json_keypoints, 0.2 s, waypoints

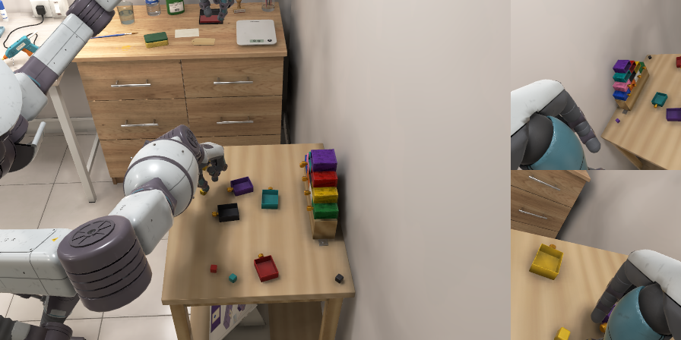R 655 152 861, 4 -1 -100, 59 81 2, 11, tips 21 36 153, 23 80 155, 9 54 93. L 685 472 1209, 0 0 -100, -81 59 0, 11, tips 21 -35 153, 23 -80 154, 9 -54 92. Base. Camera 744 -831 1834, 3 72 -69, 100 -5 -1
{"right": {"points": [649.6, 153.1, 981.1, 645.7, 139.2, 861.0, 664.2, 164.4, 861.5], "thumb": [21.1, 35.7, 153.1], "index": [23.0, 80.2, 155.2], "middle": [8.7, 54.5, 92.8]}, "left": {"points": [685.2, 471.6, 1328.5, 672.3, 480.8, 1208.6, 697.6, 462.4, 1208.5], "thumb": [20.9, -35.5, 153.4], "index": [23.1, -80.3, 154.5], "middle": [8.9, -53.9, 92.3]}, "base": [0.0, 0.0, 0.000]}

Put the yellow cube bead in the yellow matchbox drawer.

{"right": {"points": [637.3, 158.9, 977.2, 627.7, 146.4, 857.2, 647.2, 171.1, 857.2], "thumb": [21.0, 36.0, 153.8], "index": [22.9, 80.0, 155.2], "middle": [8.4, 53.8, 92.3]}, "left": {"points": [685.3, 471.6, 1328.5, 672.4, 480.8, 1208.5, 697.6, 462.5, 1208.4], "thumb": [21.0, -34.9, 153.4], "index": [23.0, -80.1, 154.4], "middle": [8.9, -54.0, 92.5]}, "base": [0.0, 0.1, 0.000]}
